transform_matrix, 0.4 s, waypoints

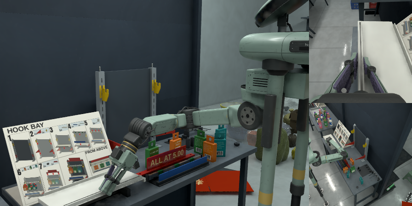R 515 499 75, -1 67 -74, 100 -1 -2, 15. Base. Camera -328 1067 575, 71 -68 -19, -69 -72 0
matrix: 0.023 1.000 -0.008 0.515 0.742 -0.012 0.670 0.499 0.670 -0.022 -0.742 0.075; gripper: 0.015
base: 0.000 0.000 0.000

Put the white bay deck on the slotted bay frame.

matrix: 0.388 0.921 0.014 0.511 0.678 -0.296 0.673 0.452 0.624 -0.252 -0.739 0.159; gripper: 0.000
